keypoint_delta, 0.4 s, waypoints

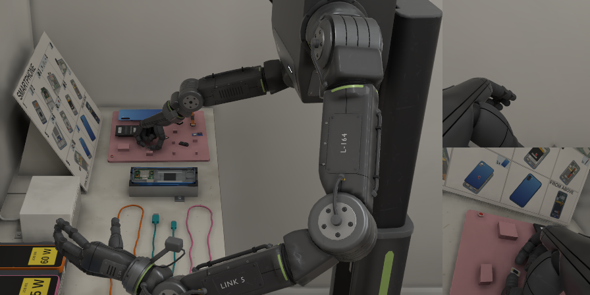R -169 967 1754, -14 97 -20, -89 -4 46, 7, tips 15 26 90, 15 54 91, 6 36 63, -8 34 56, -18 33 50. L -204 722 1040, -43 -17 89, 86 23 46, 81, tips 13 10 103, 18 -89 104, 3 -89 105, -11 -90 102, -24 -88 86. Base. Camera 971, 1 48 88, 100 -3 0

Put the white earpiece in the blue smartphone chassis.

R501503499505500500497500504t499499501i500500500m500500500r500500500l500500500 L500500500 B500500500
